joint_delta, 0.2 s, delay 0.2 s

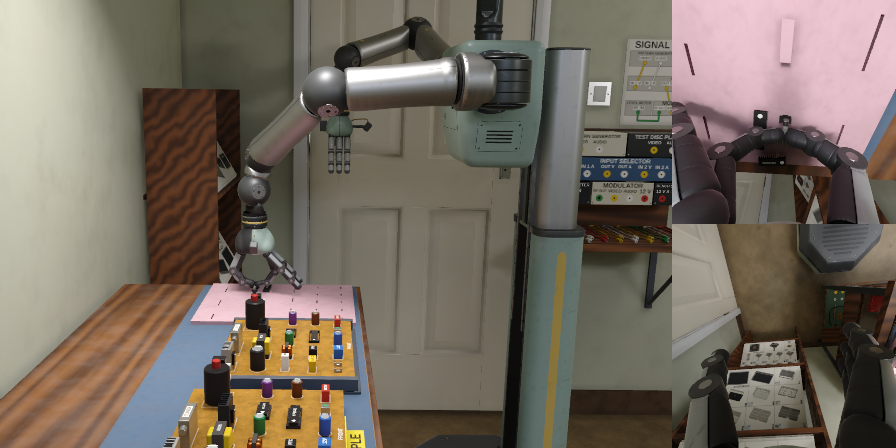R joints -17 119 15 128 -69 18 49, 390 -396 1023, 0 0 -100, 0 100 0, 126, tips 0 -75 145, 23 74 147, 0 74 147, -23 74 147. L joints 89 4 -127 66 -55 13 -23, 590 57 778, 0 0 -100, 100 1 0, 0, tips 0 10 130, 23 -102 129, 0 -7 132, -23 -103 129. Torso joints 746. Base. Camera 410 1599 1237, -1 -98 -19, -100 0 1

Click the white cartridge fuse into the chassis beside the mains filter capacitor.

R500500501501500500502500 L551576520617487468517500t500497497i500507506m500506496r500508507 B500500500
